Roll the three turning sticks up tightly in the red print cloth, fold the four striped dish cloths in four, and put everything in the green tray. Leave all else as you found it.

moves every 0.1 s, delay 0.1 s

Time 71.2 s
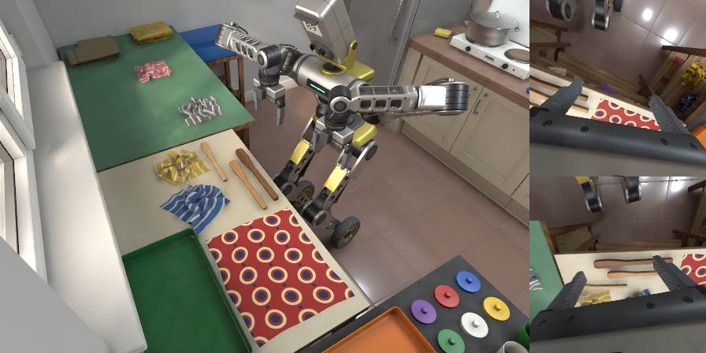C546 R509680496500600500563500423110e472636557 L557688449500600500564500423110e628628442

hold
B500500503
B500500510
B500500521
B500500532
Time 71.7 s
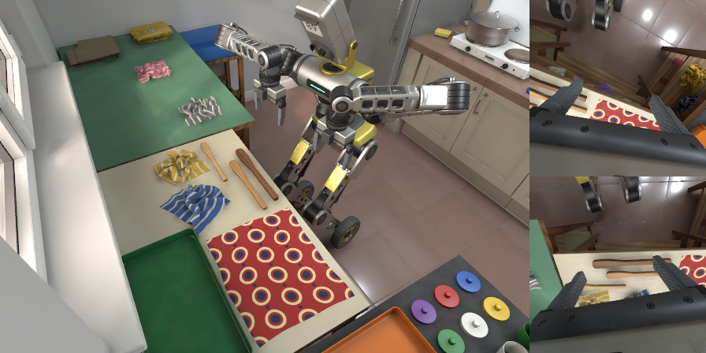C546 R510680494500600500566500424110e472636554 L560688448500600500566500425110e631628444

L501500500 B500500541
B500500550
R501500499 B500500558
B500500566
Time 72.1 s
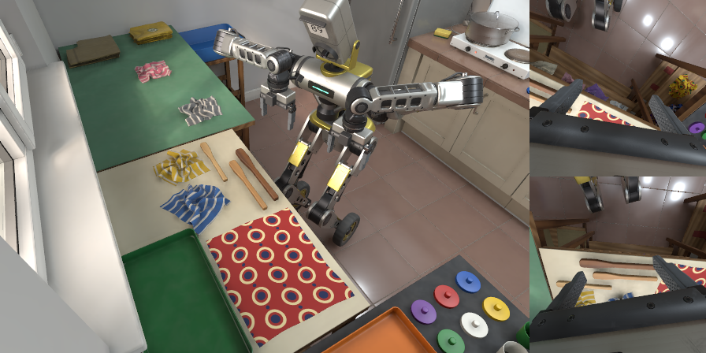C546 R519680485500600500576500435110e472636539 L574688447500600500576500435110e646628453

L501500500 B500500571
B500500576
B500500579
B500500581
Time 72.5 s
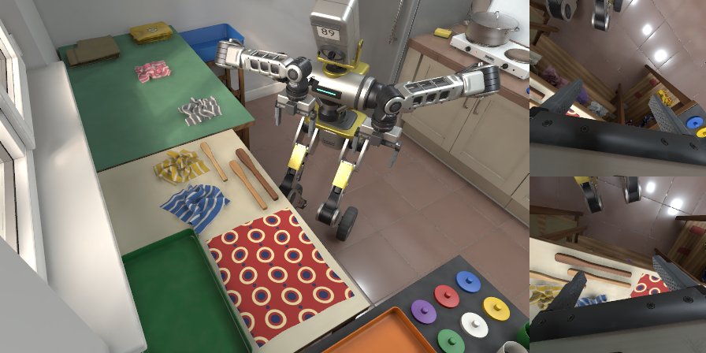C546 R534680473500600500588500453110e477636516 L597688449500600500588500453110e665629471

B500500581
B500500580
B500500578
B500500575
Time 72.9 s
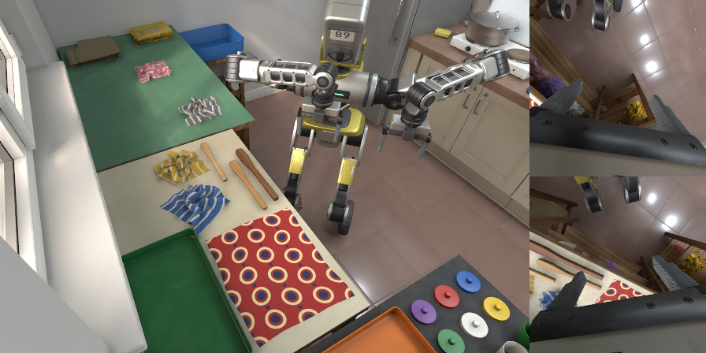C546 R553680465500600500597500475110e487636493 L620688456500600500597500476110e681629494

B500500569
B500500563
B500500555
B500500547
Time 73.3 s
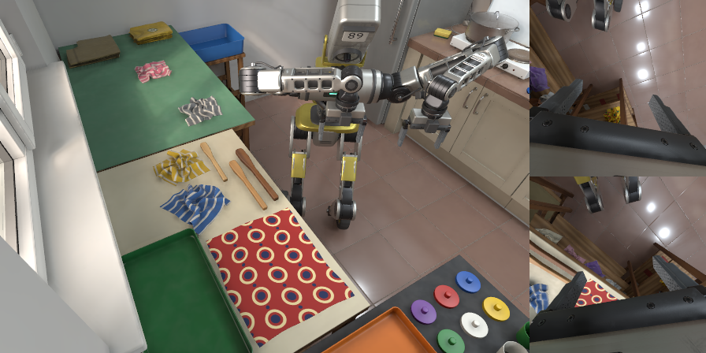C546 R569680462500600500600500494110e499636477 L636688466500600500600500495110e689629515

B500500538
R499500500 L499500499 B500500528
B500500517
R499500500 L499500499
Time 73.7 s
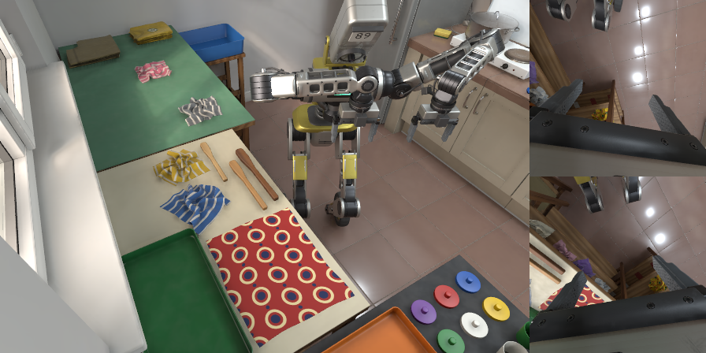C546 R577680462500600500600500503110e506636470 L643688471500600500600500504110e692628524

B507500501
B520500500
B534500500
B546500500
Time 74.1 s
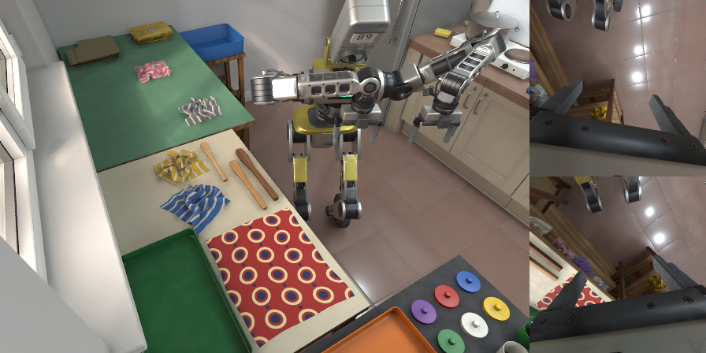C546 R577680455500600500600500503110e506636462 L644688464500600500600500504110e692628517

B555500500
B561500500
B562500499
B560500499
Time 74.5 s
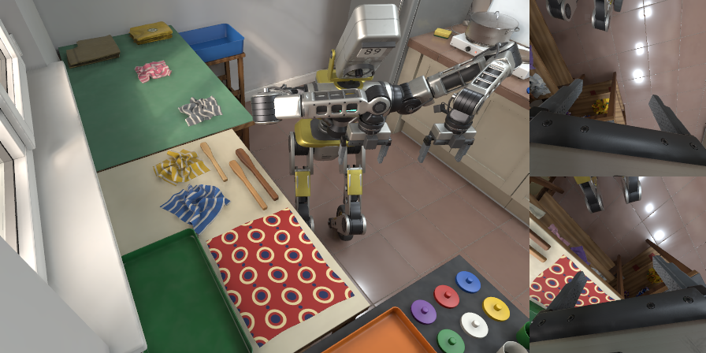C546 R578680429500600500600500503110e507636438 L644688439500600500600500504110e693628492

B555500500
B548500500
B537500500
B523500500
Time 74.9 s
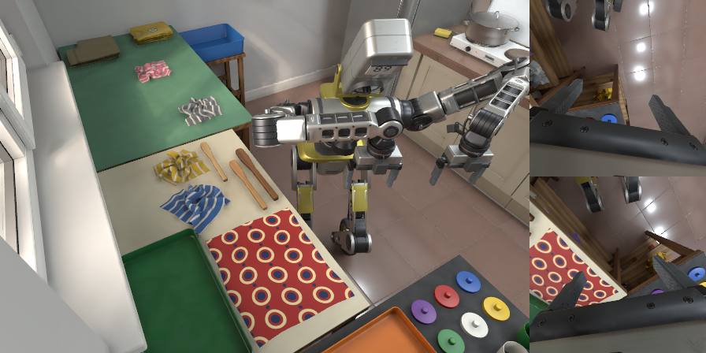C546 R578681408500600500600500503110e507636417 L645688417500600500600500504110e693628471

hold
B500500495
B499500487
B500500478
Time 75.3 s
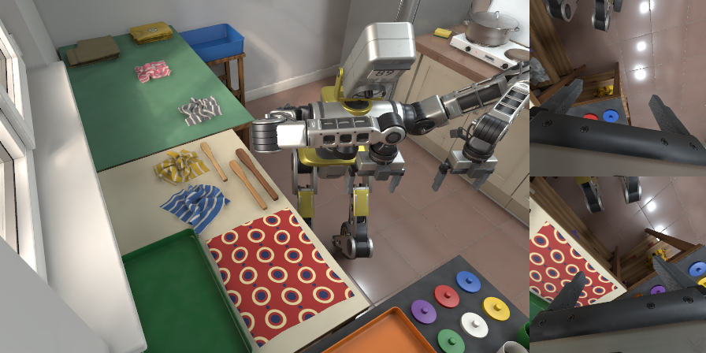C546 R577680407500600500600500502110e506636416 L644688415500600500600500502110e693628467

R499500499 B500500469
B500500460
R499500500 L499500500 B501500452
L499500499 B501500445
